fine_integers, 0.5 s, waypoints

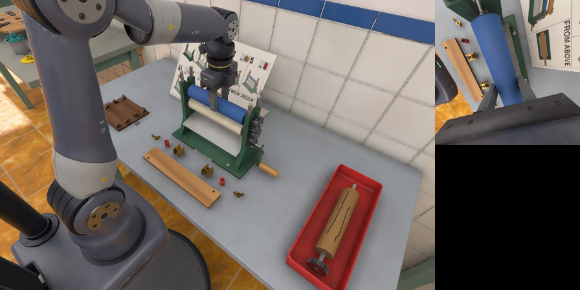R 491 1 190, 1 0 -100, 100 0 1, 44. Camera 42 -352 607, 54 43 -73, 63 -77 2
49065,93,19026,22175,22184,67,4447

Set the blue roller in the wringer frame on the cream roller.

49101,93,19022,22169,22174,69,5666
